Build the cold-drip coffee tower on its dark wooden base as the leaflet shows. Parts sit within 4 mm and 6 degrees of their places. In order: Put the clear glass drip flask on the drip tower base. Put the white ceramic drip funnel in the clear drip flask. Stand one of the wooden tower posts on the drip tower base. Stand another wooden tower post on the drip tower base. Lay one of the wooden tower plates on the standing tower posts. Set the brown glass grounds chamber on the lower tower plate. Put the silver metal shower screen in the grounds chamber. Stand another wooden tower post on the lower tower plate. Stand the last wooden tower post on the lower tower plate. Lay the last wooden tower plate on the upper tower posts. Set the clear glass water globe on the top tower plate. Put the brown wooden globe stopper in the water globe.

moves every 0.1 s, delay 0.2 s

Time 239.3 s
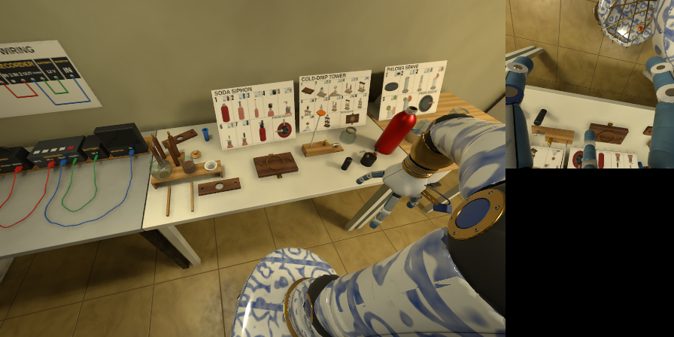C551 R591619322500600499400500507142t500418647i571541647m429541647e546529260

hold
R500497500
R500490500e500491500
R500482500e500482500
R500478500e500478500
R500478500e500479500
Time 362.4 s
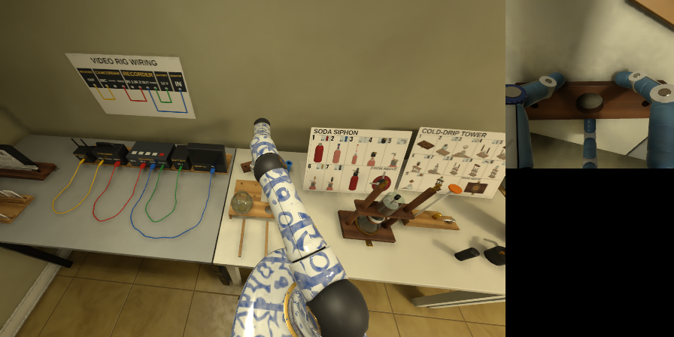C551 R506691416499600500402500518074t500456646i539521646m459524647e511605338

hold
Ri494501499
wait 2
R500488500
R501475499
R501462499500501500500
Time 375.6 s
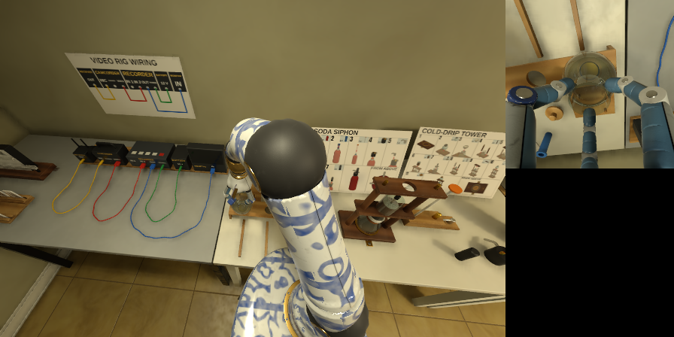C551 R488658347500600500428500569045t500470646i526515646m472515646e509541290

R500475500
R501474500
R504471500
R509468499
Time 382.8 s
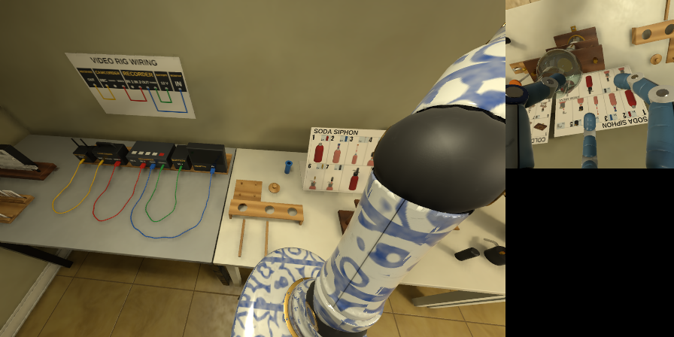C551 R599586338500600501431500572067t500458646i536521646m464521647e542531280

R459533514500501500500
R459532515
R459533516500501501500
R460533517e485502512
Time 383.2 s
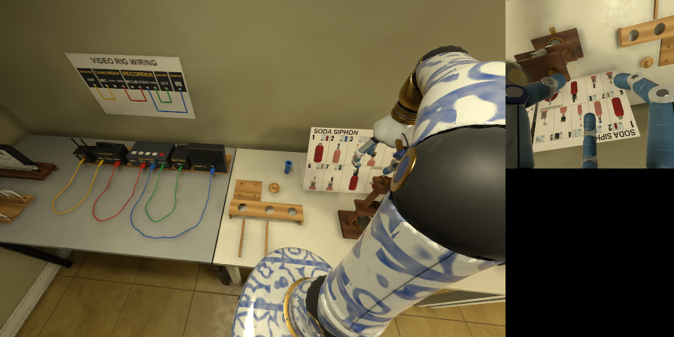C551 R580601343500600500432500573067t500458646i536521646m464521647e541529272

R461533519501501501500e480504517
R461533520
R463533522501501500500
R464533524501501500500
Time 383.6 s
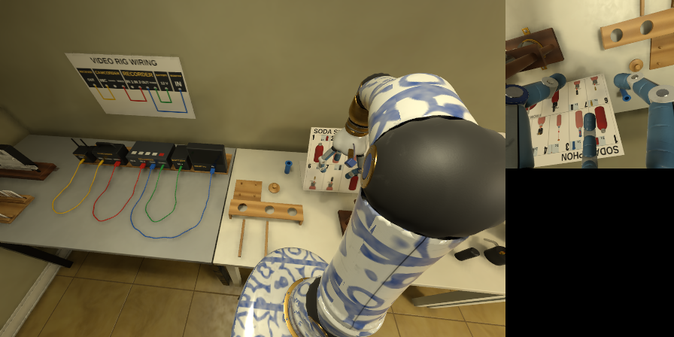C551 R562616350500600500433500574067t500458646i536521646m464521647e535531277

R465533526501502501500
R466532528
R467533529501501500500
R468534528
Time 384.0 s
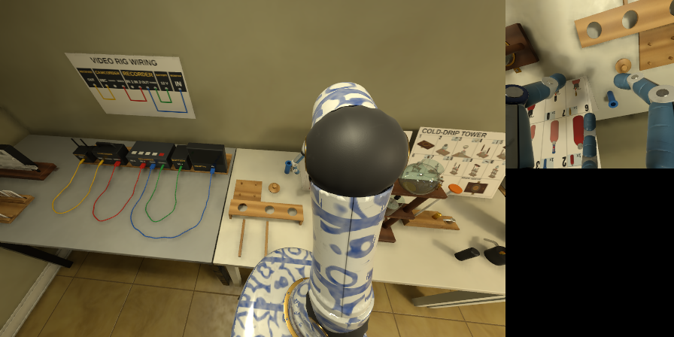C551 R546631360500600500435500576067t500458646i536521646m464521647e524536289

R471536526501501501500
R475538523e481526528
R479541519501501501500
R482544516
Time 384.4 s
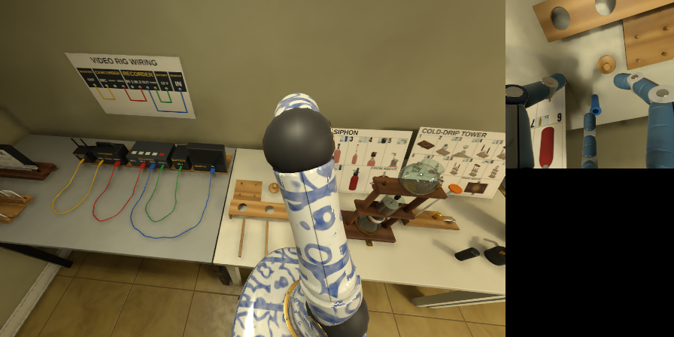C551 R532647372500600499436501577067t500458646i536521646m464521647e514545302

R489545512
R493544508501501500500
R496535505
R499525503
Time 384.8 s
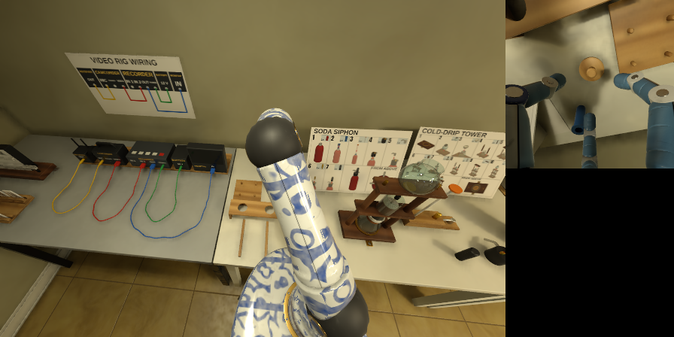C551 R524666378500600499437501578067t500458646i536521646m464521647e508557313

R501513501
R501504500
hold
hold
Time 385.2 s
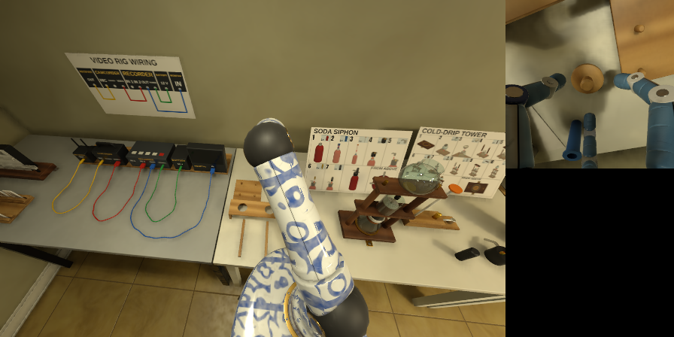C551 R523677379500600500438501578067t500458646i536521646m464521647e506563318

R502508500t500505500i496497500m505497500e498506504
R503517500t500511500i491494500m510494500e498511508
R503519500t500512500i490494500m510494500
R501516500t500502499i497498499m503498499
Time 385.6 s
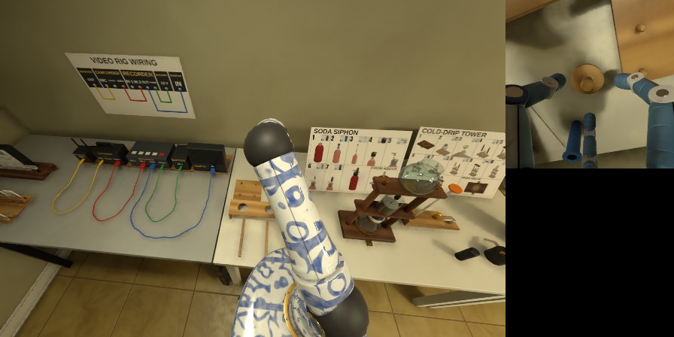C551 R523679380500600500438500578066t500459646i536521646m465520647e506564319

R500509499t500508498i490494497m510494497
Rt500502500i497499500m502499500
R501500500t500506499i493496499m507496498
Rt500499501i502501501m498501501
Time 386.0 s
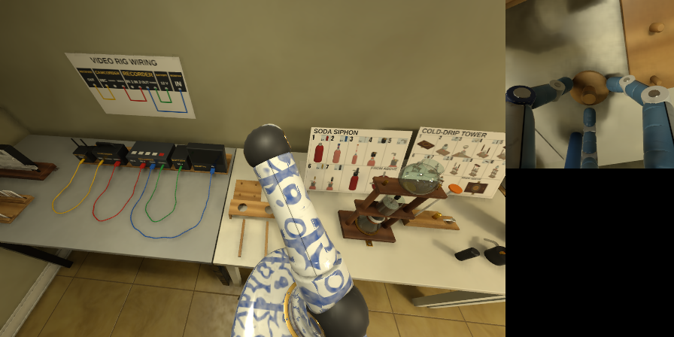C551 R523686379500600500438500578045t500469646i527515645m474515646e506568322

Rt500502500i497498500m503498500
Rt500499501i501500501m499501501
Rt500503501i498499501m503499501
Rt500503501i497499501m503499501
Rt500504500
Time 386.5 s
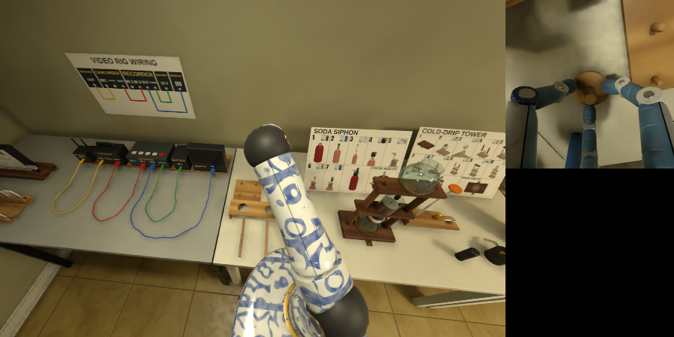C551 R524686379500600500438500578036t500473646i523513646m478513646e506568322

Rt500505500i496498500m504497500
Rt500505500i496497500m504497500
Rt500505500i496497500m504497500
Rt500505500i496497500m505497500
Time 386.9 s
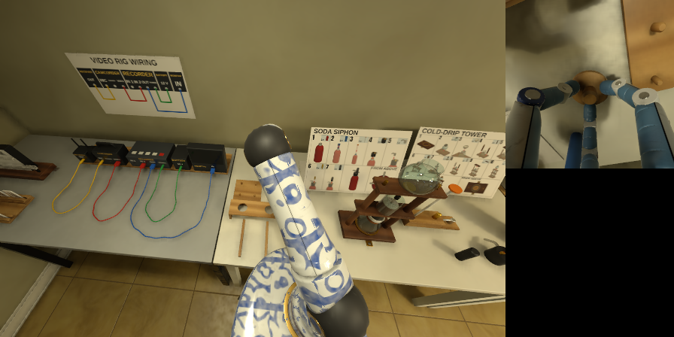C551 R524686379500600500438500578027t500478647i519511647m482511647e506568322

Rt500505500i495498500m505497500
Rt500505500i495498500m505497500
Rt500503499i495498498m505497498
Rt500509495i488492493m513493492
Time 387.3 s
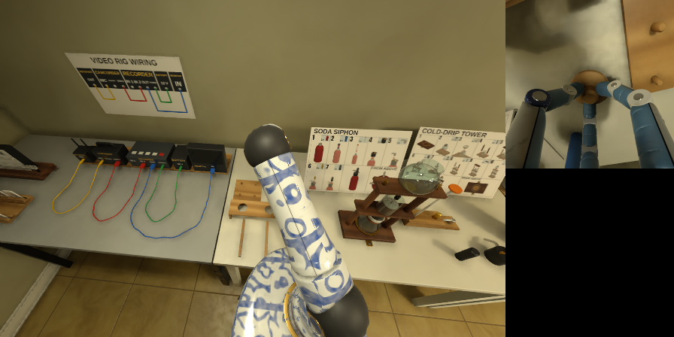C551 R524686379500600500438500578018t500483647i515509647m486508647e506568322

Rt500515491i480488487m520489486
Rt500517490i479488485m521488485
Rt500516491i479488486m520489487
hold
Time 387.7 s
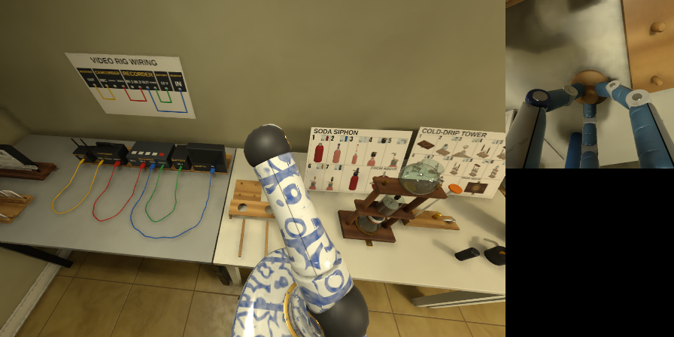C551 R524686379500600500438500578014t500484646i514508646m488507646e506568322

hold
R500488499m519489487
R502474499
R508462496500501500500
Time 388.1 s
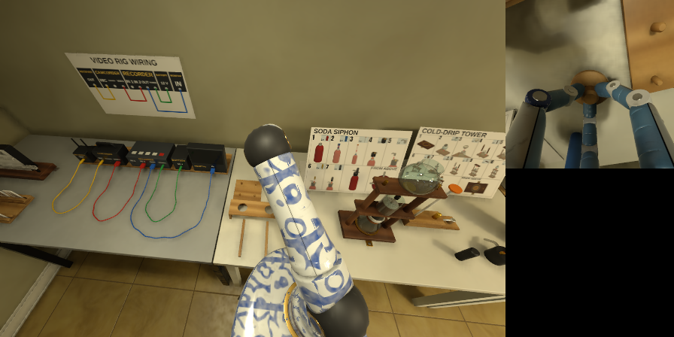C551 R524685379500600500438500578014t500485646i514508646m488507646e506568322

R515456493e507475481
R524456489499501500500e510474481
R530458486499502500500e515475481
R534460485e517476481
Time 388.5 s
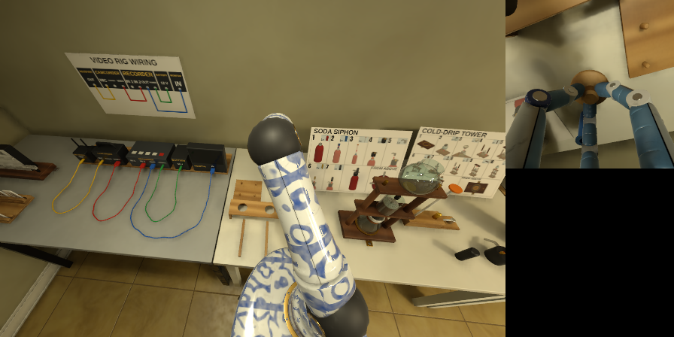C551 R528668377500600501439499579014t500485646i514508646m488507646e509558315

R536461484499501500500e517478481
R536461484499502500500
R535462484
R535461484499501499500
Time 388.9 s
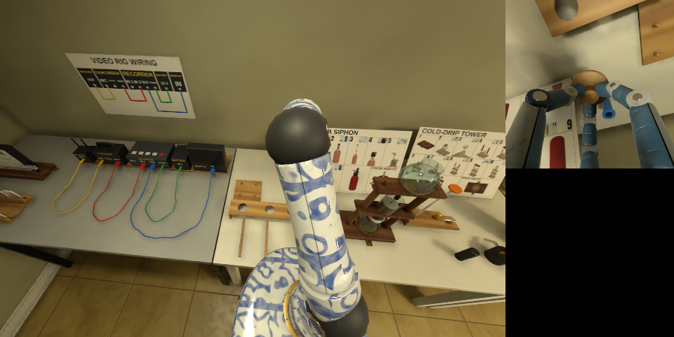C551 R543651371499600501440499580014t500485646i514508646m488507646e516547307

R536461484499502499500
R536462484
R535461484
R535461484499501500500e513492485
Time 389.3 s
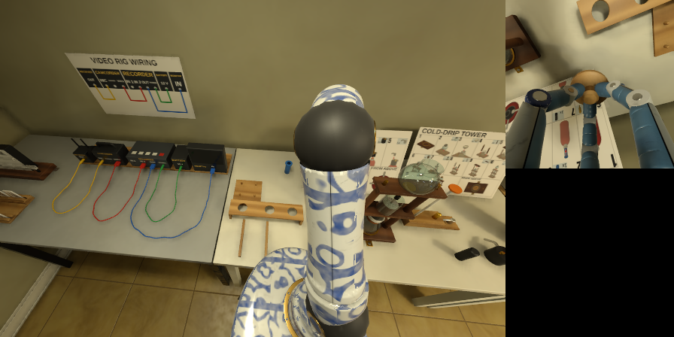C551 R559634364500600501443499582014t500485646i514508646m488507646e525539298

R535461484499502500500e512494488
R535462484499502499500e512494490
R536461484
R535461484500501500500
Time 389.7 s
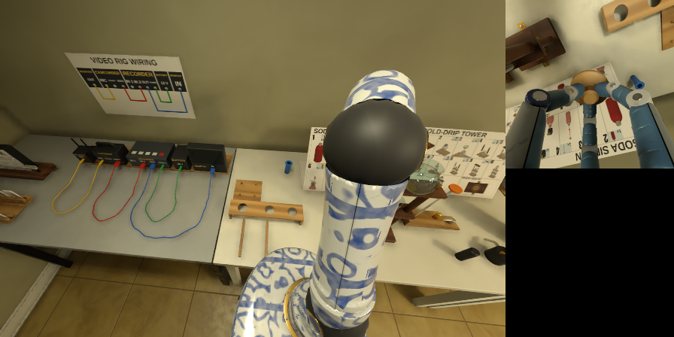C551 R574616358499600500444499583014t500485646i514508646m488507646e532535291

R535462484499502500500
R535462485
R534462485500502499500
R535461484m518488488
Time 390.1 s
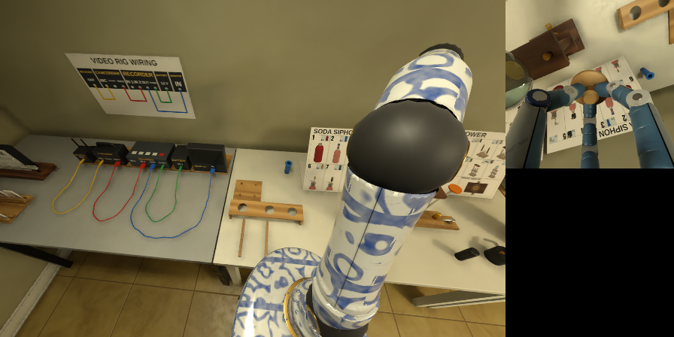C551 R589599351500600500446500584014t500485646i514508646m488507646e537533288

R535461484499501500500
R535463485499502500500
R534467486
R532484485500501500500
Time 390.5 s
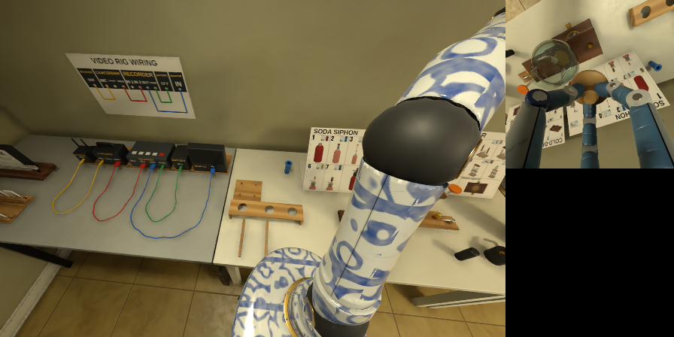C551 R605582344500600500448500585014t500484646i514507646m488507646e544535291

R529504487500502500500e515508511
R518516493
R507519498
R501512499
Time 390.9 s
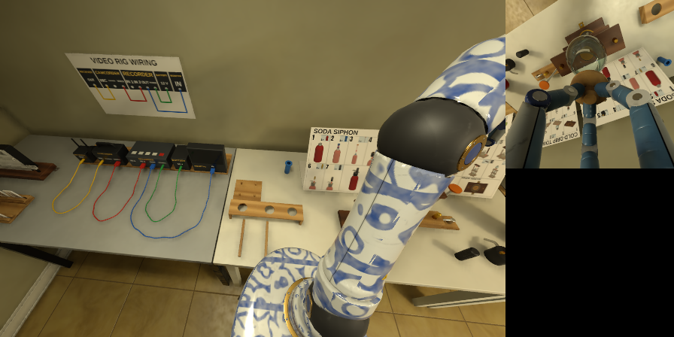C551 R618578339499600501450499587014t500484646i514507646m488507646e552538296

R500504500
hold
hold
R496501493
R492504488
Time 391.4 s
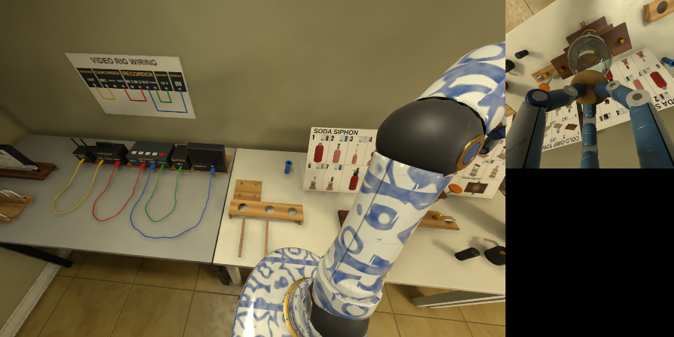C551 R619582339500600500450499587014t500484646i514507646m488507646e551538296

R493505489
R496507494
R499508498
R500507499
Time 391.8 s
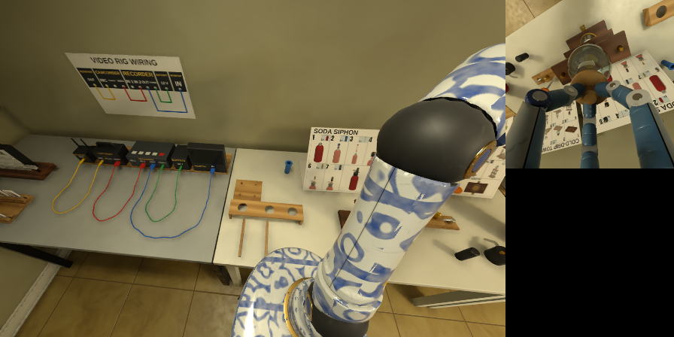C550 R617584335500600501450499587014t500484646i514507646m488507646e549535292

R500508500
R500508501
R500505500
hold
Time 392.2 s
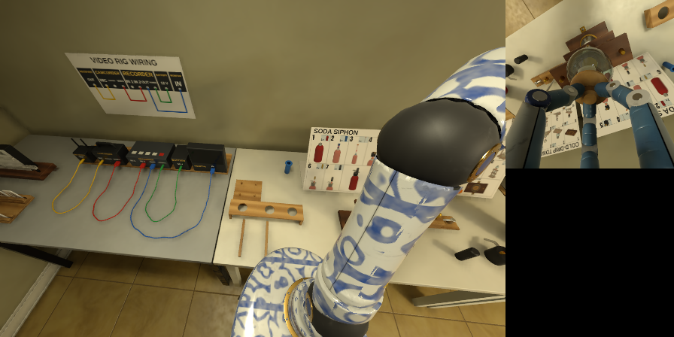C551 R616587334500600501450499587014t500484646i514507646m488507646e548535291

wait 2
Rt500508496i489494494m510494495
R500500500t500499500i499500500m501500500
R500499500i501500500m499500500
Rt500499500i501501500m499501500
R500499500t500499500i501501500m498501500
R500496500t500498500i502501500
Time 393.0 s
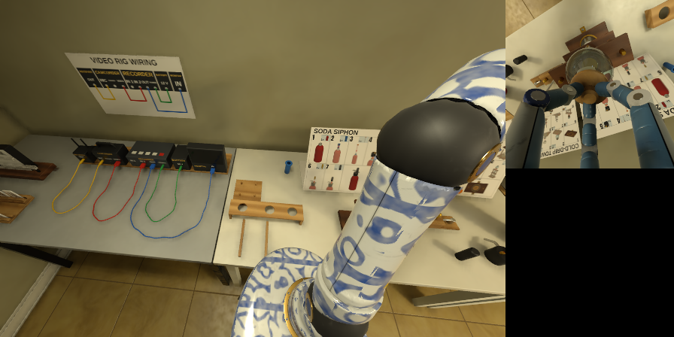C551 R616588334500600500450500587017t500482646i515508646m487507647e548535291

R500487500t500491500i507505500m491506500
R499478496t500486500i512507500m487508500
R498480479t500487500i511507500m487508500
R497488460
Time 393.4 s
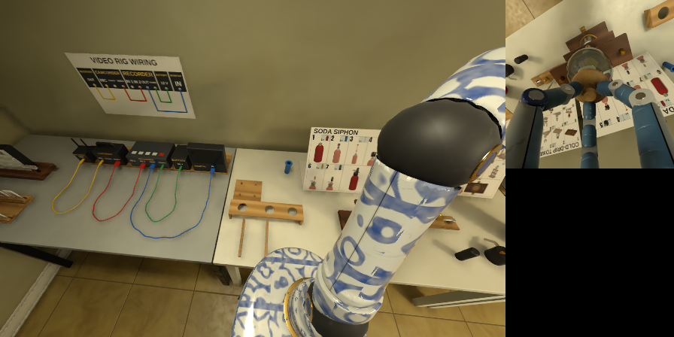C551 R616586334500600501450500587024t500479646i518510646m483509647e548535291

R495494450
R495498450
R497500461
R498501473
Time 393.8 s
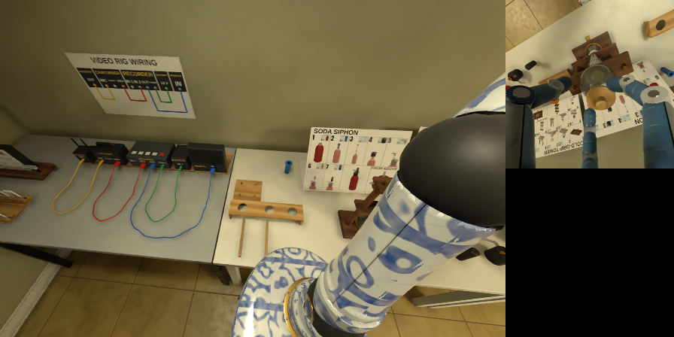C551 R615580320500600501450499587050t500466646i529516646m471517647e547530276

R499500487
R499500496
hold
hold
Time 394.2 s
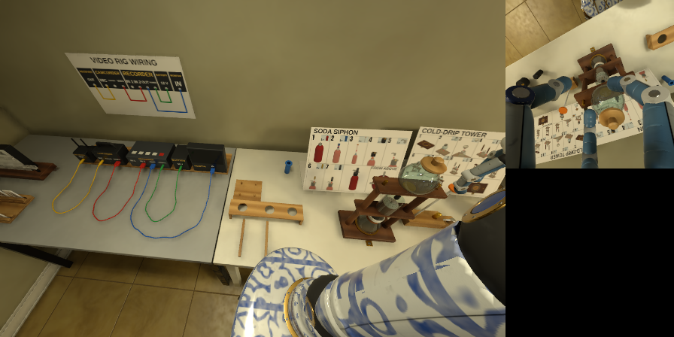C550 R614580307500600501450499587051t500466646i529517646m471517647e548529260

hold
hold
hold
hold
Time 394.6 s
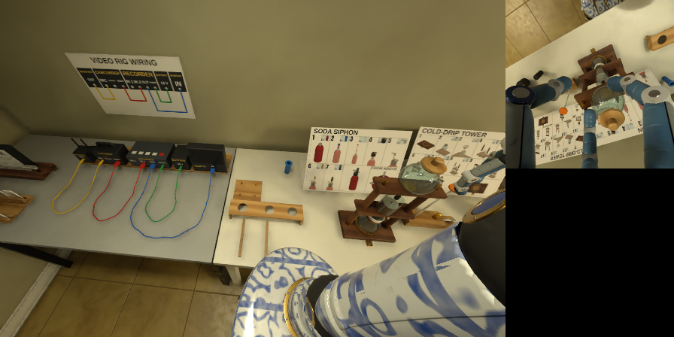C551 R614580307500600500450500587051t500466646i529517646m471517647e549529260

hold
hold
hold
hold
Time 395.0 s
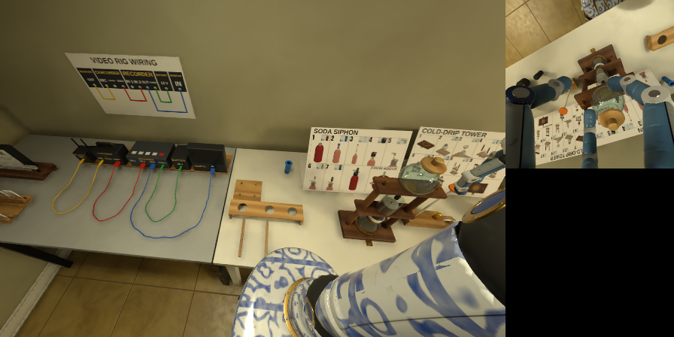C551 R614580307500600500450500587051t500466646i529517646m471517647e548529260

done
